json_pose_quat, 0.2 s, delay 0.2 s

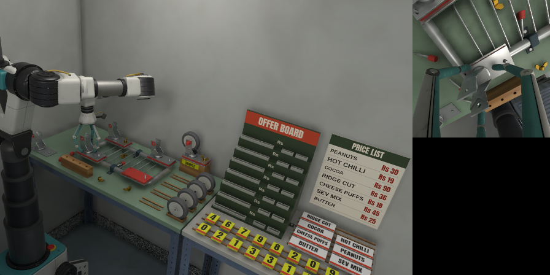R 368 -45 60, -4 -8 -100, -87 -49 7, 62, tips 0 -37 200, 32 18 199, -33 19 199. Base. Camera -736 -1220 981, 81 38 -45, 49 -86 13
{"arm": {"position": [0.368, -0.045, 0.060], "rotation": [0.043, 0.864, -0.502, 0.000], "gripper": 0.062, "thumb": [0.000, -0.037, 0.200], "index": [0.032, 0.018, 0.199], "middle": [-0.033, 0.019, 0.199]}, "base": [0.000, 0.000, 0.000]}

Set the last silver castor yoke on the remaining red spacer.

{"arm": {"position": [0.368, -0.045, 0.118], "thumb": [0.000, -0.037, 0.199], "index": [0.032, 0.019, 0.199]}}
